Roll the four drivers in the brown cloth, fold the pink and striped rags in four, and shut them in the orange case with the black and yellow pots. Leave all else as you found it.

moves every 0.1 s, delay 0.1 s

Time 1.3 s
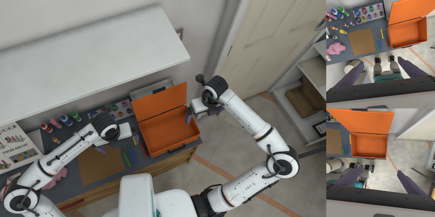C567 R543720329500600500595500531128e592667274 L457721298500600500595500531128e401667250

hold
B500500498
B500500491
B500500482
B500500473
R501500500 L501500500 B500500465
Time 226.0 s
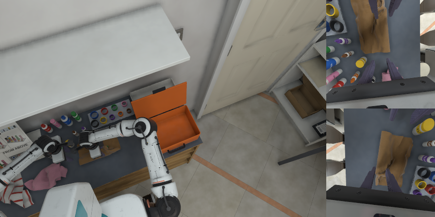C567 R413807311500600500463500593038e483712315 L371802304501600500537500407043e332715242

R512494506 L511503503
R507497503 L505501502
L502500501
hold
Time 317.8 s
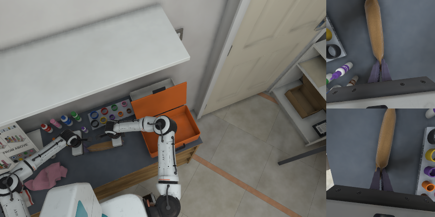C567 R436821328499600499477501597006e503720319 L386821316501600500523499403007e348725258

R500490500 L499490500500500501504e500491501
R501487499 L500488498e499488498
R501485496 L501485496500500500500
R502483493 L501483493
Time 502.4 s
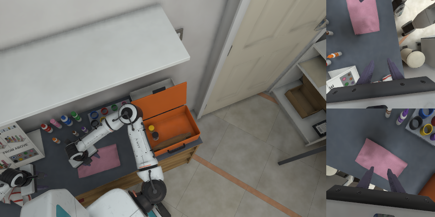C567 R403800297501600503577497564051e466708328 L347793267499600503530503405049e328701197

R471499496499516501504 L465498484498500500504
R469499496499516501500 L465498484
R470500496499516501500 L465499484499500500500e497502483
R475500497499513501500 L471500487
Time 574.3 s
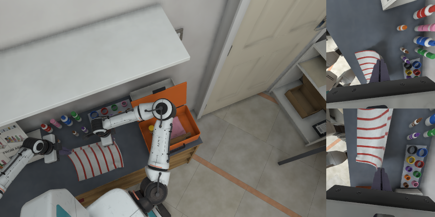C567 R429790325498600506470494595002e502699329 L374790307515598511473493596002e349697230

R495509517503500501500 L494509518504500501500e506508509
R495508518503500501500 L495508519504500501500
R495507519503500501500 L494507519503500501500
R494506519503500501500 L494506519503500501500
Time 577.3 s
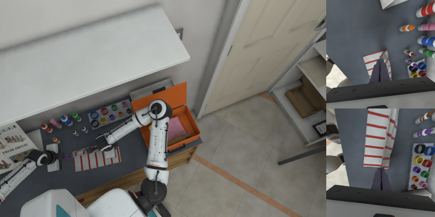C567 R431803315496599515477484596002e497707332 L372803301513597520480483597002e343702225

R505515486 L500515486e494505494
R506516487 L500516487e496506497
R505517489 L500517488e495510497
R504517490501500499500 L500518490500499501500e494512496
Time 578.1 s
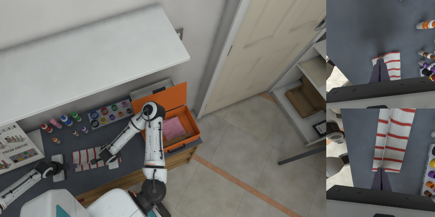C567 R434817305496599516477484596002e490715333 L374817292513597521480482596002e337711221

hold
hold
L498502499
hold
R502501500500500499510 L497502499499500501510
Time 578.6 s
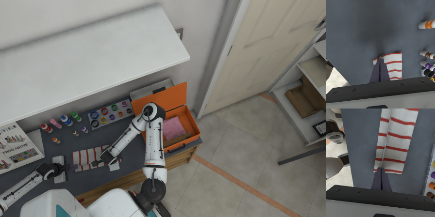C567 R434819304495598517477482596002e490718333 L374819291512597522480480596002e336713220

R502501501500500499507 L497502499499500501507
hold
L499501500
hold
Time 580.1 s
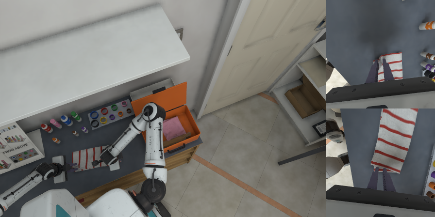C567 R434819304496598517477483596016e490718333 L373819291511597522480481596016e337713220

R499480501497500499500 L500482501497500499500
R499477501496501499504 L500479500496500499514
R499480502496503499500 L500478500497501499500
R500487502497505500500 L500481499497504500500
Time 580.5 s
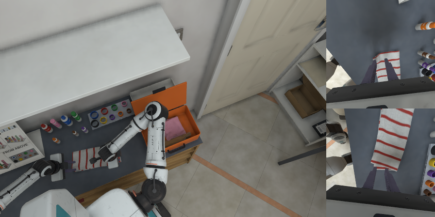C567 R434811305497599513477487597030e494714333 L373812291513598518480485597030e337710220

R500493502498510500500 L499483498498508501500
R499496503499515500504 L497483498500511501500
R499498503499517500500 L495483496500512501500e498491494
R500498502499517501500 L493484494500512502503
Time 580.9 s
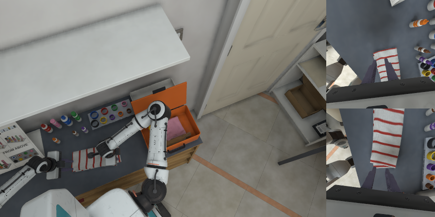C567 R434807306498600510492490599034e496712333 L373804291514598514491487599030e336707218

R500498503499517501500 L492484493500512502500
R499498503499517501504e499498499 L491484492500512501500
R498498502499517501500 L489485490500512501500
R499497502499517501500 L487485488500512502500
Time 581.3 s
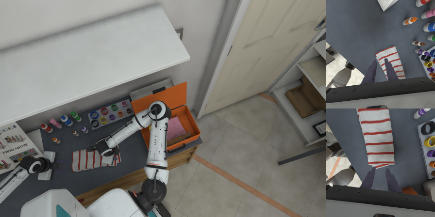C567 R434806307500600508518492598038e497712333 L370796288514598512509487599032e335704214

R500498503499517500500 L485485487500513502500
R499499503499517500504 L484486486499513502500
R498499503499517501500 L482487485499512502500e494494484
R499499503499517501500 L481487483500512501503e494493482
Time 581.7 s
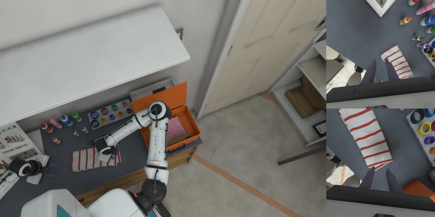C567 R433805308501600506542494590042e497713333 L363790282513599509528488595033e332702207

R499499503499517501500 L479488481500512501500
R498499503499517501503 L477488480500512502504
R498499503499517501500 L476489479500512502500
R499499502499517500500 L475490478500512502500
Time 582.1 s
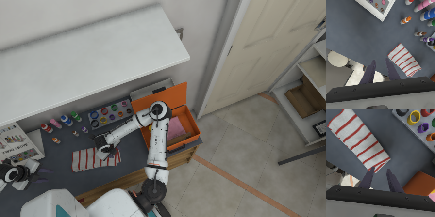C567 R432805309501600505564496576045e498713333 L354784274512599507545488588037e329700198

R499499502499517500500 L474490477500512502500
R498499503499517501504e501498500 L473491475499512502500e496499475
R498500504499517501500 L472492474499512502500e497498474
R499500503499517501500 L470493473500513502503
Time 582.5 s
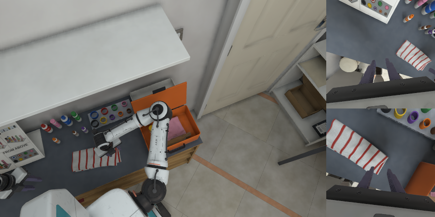C567 R432804310501600503582498557049e498713333 L343780263511599505561489578037e326701186

R498500503498517501500 L468494471500513502500
R498500503499516501503 L469495471499512501500
R498500503499513500500 L475496477499509501500
R499500502499509500500 L482498484500506501500
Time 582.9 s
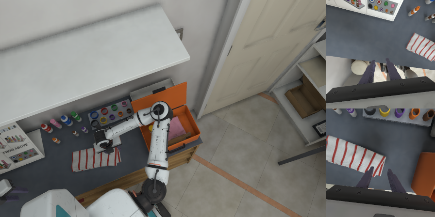C567 R431804312500600500594500534052e499714333 L330777251510599503575491566040e325703174

L491499492500503501500
hold
hold
hold
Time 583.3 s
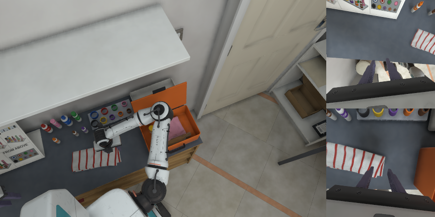C567 R431804312500600499596500527052e499714333 L325777246509600503579491561040e325704170

R500505493501499499500 L500500500
R500511487501497498500
R501517483501495497500
R501520481501494496500
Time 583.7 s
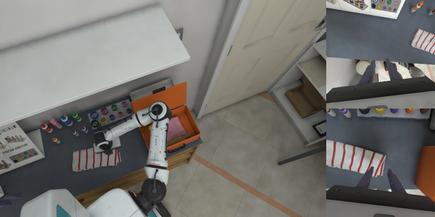C567 R431807310502600500596498529052e497715333 L326777246509600503579492561040e325704170

R500520484502494496500e475504501
R500518490501494496500e478504500
R500515495
R500514498
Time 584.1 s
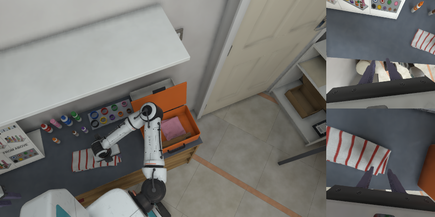C567 R431815303508600503593492537052e487717333 L325777246509600503579492561040e325704170

R500511499
R500508500
R500505500
R500503500
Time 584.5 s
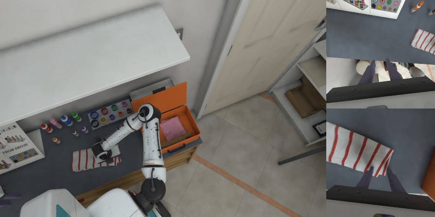C567 R431820302508600503592492538052e485720333 L326777246509600503579492561040e325704170

R501501501
R503501502
R505501503
R507501505
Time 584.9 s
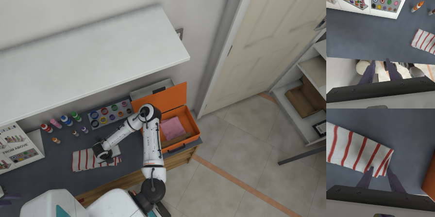C567 R431820303507600502592492538052e486721333 L326777246509600503579491561040e325704170

R508501506501500499500
R508501506
R508501506
R508501506 L500500500
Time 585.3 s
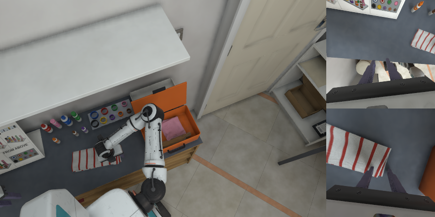C567 R434820304508600503592492538053e489721333 L326777246509600503579491561040e325704170

R507501505
R505501504
hold
hold
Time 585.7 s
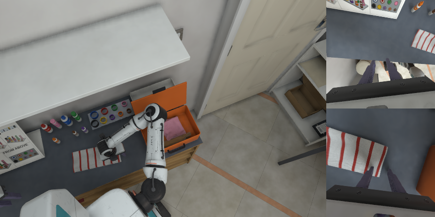C567 R436820306507600503592492538052e492720333 L326777246509600503579491561040e325704170

hold
R501499501
R501497500500501500500
R500494500500501501500
R499491501500501502500
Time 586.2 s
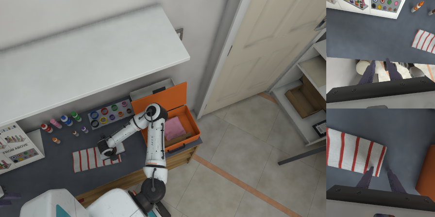C567 R437820307507600503593492537052e493720333 L326777246509600503579491561040e325704170

R497489502499503502500
R495488504499505503500
R491487507499506503500
R489487508499505503500
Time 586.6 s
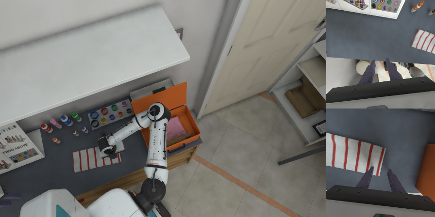C567 R435815308504600502595496532052e496718333 L326777246509600503579491561040e325704170

R490490508499504503500
R493493506499503502500
R496496503
hold
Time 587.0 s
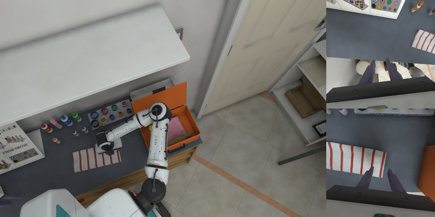C567 R431811311500600500596500527052e498717333 L326777246509600503579492561040e325704170

hold
R500500500
R500501500
R500506502500500501500e501500500
R499513504500501502500e501504500
R499517504499501503500e504507500
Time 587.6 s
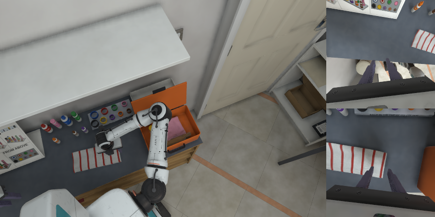C567 R431812311500600500596500527052e498717333 L326777246509600503579491561040e325704170

R500519502499500503500
R500516501
R499512500
R499509500
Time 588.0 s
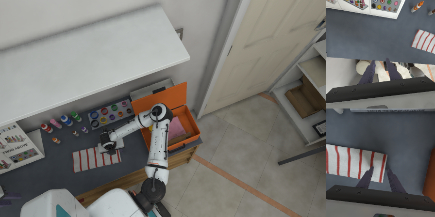C567 R431819312496600499596504526052e498720333 L326777246509600503579492561040e325704170

R500506500
R500504500
R500502500500500500494
R499502500
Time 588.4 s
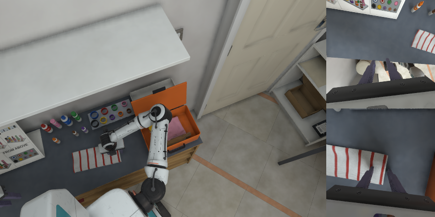C567 R430821312496600499596504526052e498722333 L326777246509600503579491561040e325704170

R497502499500500501500
R496502499
R496502499499500501494
R495502499499500502500
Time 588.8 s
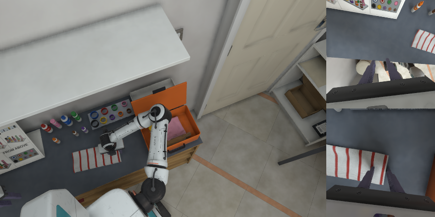C567 R430821312496600499596504527047e497722333 L326777246509600503579492561040e325704170

R496502499500500502494
R494502498499500503500
R493502498499500503494
R491502498499500503500
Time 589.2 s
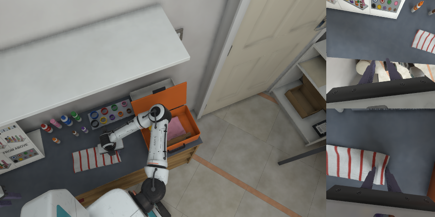C567 R429821312495600499596505526036e497722333 L326777246509600503579492561040e325704170

R492502498499500503494
R493501498499500503500
R494501499499500502494
R493501499
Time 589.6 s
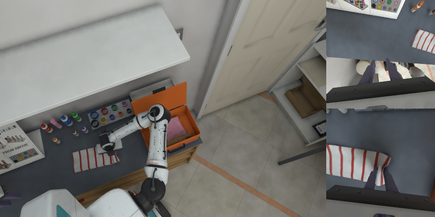C567 R426821311493600498596508526025e496722333 L326777246509600503579492561040e325704170

R494500499500500502494
hold
R499500500500500500495
hold
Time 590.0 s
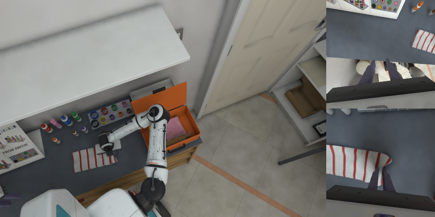C567 R424821311491600497596510526014e495723333 L326777246509600503579492561040e325704170

hold
R500497500
R499494499500500499496
R498491499501500498500
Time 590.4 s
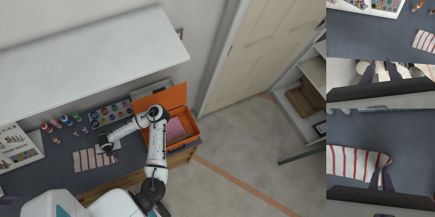C567 R424821311491600497596509526012e495723333 L326777246509600503579492561040e325704170

R497488499501500498500
R497487499500500497504
R497487499500500497500e491490500
R498490499
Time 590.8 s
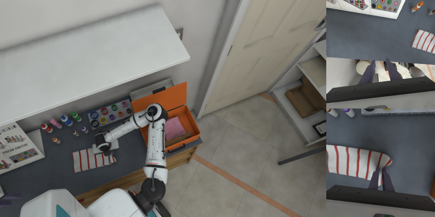C567 R423816310494600498596506526012e493720333 L326777246509600503579492561040e325704170

R499494500501500499500
R499497500
hold
hold
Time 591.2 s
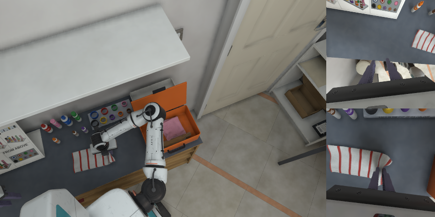C567 R422813310496600499596504526012e491718333 L326777246509600503579492561040e325704170

hold
R497495499
R492489498499499500500
R488482496499499501500
